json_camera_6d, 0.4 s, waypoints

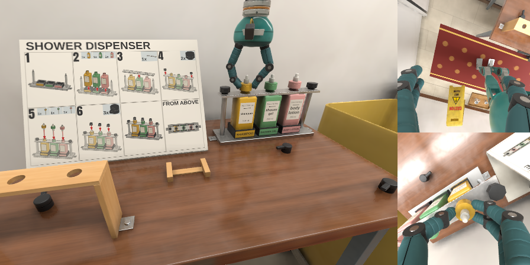R 128 -133 483, -1 89 46, -95 -14 27, 23, tips 0 -20 145, 12 20 146, -12 20 146. L -445 -52 -88, 0 89 46, 89 -21 40, 126, tips 0 75 145, 12 -74 147, -12 -74 147. Base. Head -27 27. Camera 265, 0 -89 -45
{"right": {"position": [0.128, -0.133, 0.483], "rotation": [-0.304, 0.437, -0.846, -0.953, -0.144, 0.268], "gripper": 0.023, "thumb": [0.000, -0.020, 0.145], "index": [0.012, 0.020, 0.146], "middle": [-0.012, 0.020, 0.146]}, "left": {"position": [-0.445, -0.052, -0.088], "rotation": [-0.454, -0.405, 0.793, 0.891, -0.208, 0.404], "gripper": 0.126, "thumb": [0.000, 0.075, 0.145], "index": [0.012, -0.074, 0.147], "middle": [-0.012, -0.074, 0.147]}, "base": [0.000, 0.000, 0.000], "head": [-0.471, 0.472]}

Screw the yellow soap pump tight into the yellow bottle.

{"right": {"position": [0.128, -0.134, 0.483], "rotation": [-0.277, 0.441, -0.854, -0.961, -0.131, 0.244], "gripper": 0.009, "thumb": [0.000, -0.015, 0.143], "index": [0.012, 0.016, 0.145], "middle": [-0.012, 0.015, 0.145]}, "left": {"position": [-0.445, -0.052, -0.088], "rotation": [-0.454, -0.405, 0.794, 0.891, -0.208, 0.404], "gripper": 0.126, "thumb": [0.000, 0.075, 0.145], "index": [0.012, -0.074, 0.147], "middle": [-0.012, -0.074, 0.147]}, "base": [0.000, 0.000, 0.000], "head": [-0.471, 0.472]}
